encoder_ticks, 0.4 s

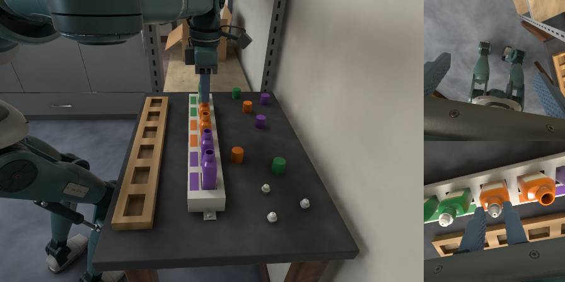R joints 70 108 -76 124 -88 83 -111, 270 -460 130, 0 0 -100, -79 -62 0, 24. L joints 151 25 -120 87 -37 97 -130, 398 124 439, 0 0 -100, 0 -100 0, 110. Torso joints 372. Base. Camera -197 -791 420, 67 44 -60, 56 -83 3
2840,3271,1187,3462,1050,2987,788,24,3765,2330,685,3033,1622,3152,571,110,372,0,0,2048

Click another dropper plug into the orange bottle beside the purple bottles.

2893,3306,1245,3399,1106,3091,710,33,3766,2329,685,3032,1622,3153,571,110,371,0,0,2048
